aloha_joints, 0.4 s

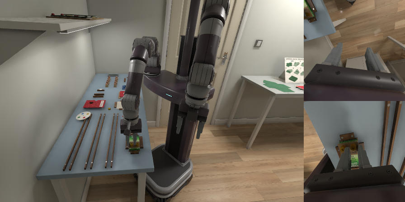R joints -38 50 24 66 0 40 162, 441 109 46, -1 0 -100, 83 -56 -1, 22. L joints 29 0 33 104 0 42 0, 349 349 220, 1 0 -100, -49 87 -1, 62. Torso joints 724. Base. Camera 765 575 586, -61 -64 -48, -74 67 6
[0.506, 0.006, 0.576, 1.813, 0.007, 0.737, -0.001, 0.66, -0.661, 0.878, 0.427, 1.143, 0.007, 0.702, 2.821, 0.24, 0.724, 0.000, 0.000, 0.000]

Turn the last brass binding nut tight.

[0.507, 0.005, 0.576, 1.813, 0.007, 0.737, -0.001, 0.66, -0.657, 0.887, 0.421, 1.133, -0.004, 0.711, 2.366, 0.30, 0.724, 0.000, 0.000, 0.000]
